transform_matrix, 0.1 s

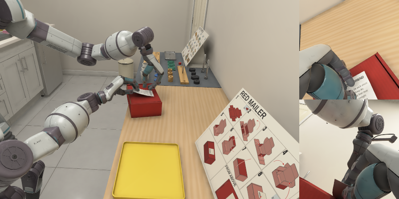R 637 264 973, 78 49 -40, 33 23 92, 0, tips 22 48 153, 30 64 154, 6 63 154. L 704 288 986, -35 -11 -93, -89 -25 37, 10, tips 21 -43 153, 30 -73 154, 6 -73 154. Base. Camera 796 -752 1460, -7 88 -47, 100 9 3
right matrix: -0.537 0.331 0.776 0.637 0.844 0.225 0.487 0.264 -0.013 0.916 -0.400 0.973; gripper: 0.000; thumb: 0.022 0.048 0.153; index: 0.030 0.064 0.154; middle: 0.006 0.063 0.154
left matrix: 0.277 -0.893 -0.354 0.704 -0.961 -0.254 -0.111 0.288 0.009 0.371 -0.928 0.986; gripper: 0.010; thumb: 0.021 -0.043 0.153; index: 0.030 -0.073 0.154; middle: 0.006 -0.073 0.154
base: 0.000 0.000 0.000

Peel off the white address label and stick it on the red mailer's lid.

right matrix: -0.537 0.356 0.765 0.637 0.843 0.241 0.481 0.264 -0.013 0.903 -0.429 0.971; thumb: 0.023 0.063 0.148; index: 0.029 0.055 0.150; middle: 0.007 0.058 0.151
left matrix: 0.277 -0.895 -0.350 0.704 -0.961 -0.254 -0.111 0.282 0.010 0.367 -0.930 0.967
